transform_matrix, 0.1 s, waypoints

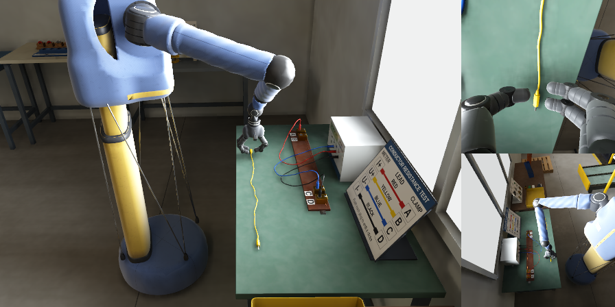R 541 -128 25, -4 15 -99, -98 18 6, 26, tips 0 -25 158, 15 24 160, -15 23 160. Base. Camera 100 -1806 1066, 16 84 -52, 98 -21 -3
matrix: -0.187 -0.982 -0.035 0.541 -0.973 0.180 0.147 -0.128 -0.138 0.062 -0.989 0.025; gripper: 0.026; thumb: 0.000 -0.025 0.158; index: 0.015 0.024 0.160; middle: -0.015 0.023 0.160
base: 0.000 0.000 0.000

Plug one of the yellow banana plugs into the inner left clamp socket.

matrix: -0.187 -0.982 -0.035 0.542 -0.973 0.180 0.147 -0.124 -0.138 0.062 -0.989 0.023; thumb: 0.000 -0.025 0.159
